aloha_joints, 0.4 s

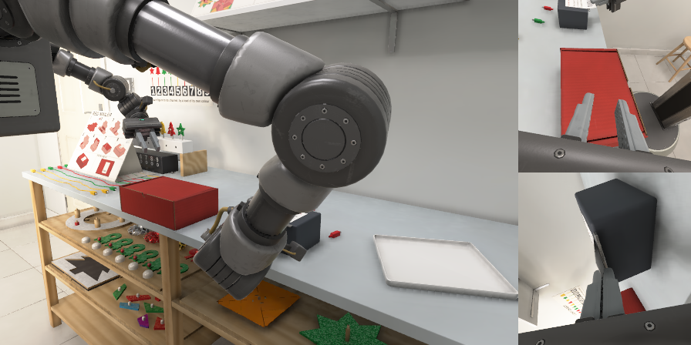R joints 35 67 -114 112 65 -9 -34, 444 -359 883, 93 32 -21, -23 3 -97, 0. L joints 92 29 -121 75 -24 57 -134, 558 125 985, -33 -76 -57, -92 40 0, 28. Torso joints 787. Base. Camera -158 -708 1149, 83 51 -22, 52 -85 1
[1.610, 0.515, -2.119, 1.301, -0.417, 0.994, -2.335, 0.25, 0.616, 1.164, -1.984, 1.963, 1.128, -0.161, -0.585, 0.00, 0.787, 0.000, 0.000, 0.000]

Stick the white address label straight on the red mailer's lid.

[1.613, 0.518, -2.118, 1.307, -0.417, 0.991, -2.334, 0.25, 0.659, 1.222, -1.989, 2.055, 1.037, -0.223, -0.571, 0.00, 0.787, 0.000, 0.000, 0.000]
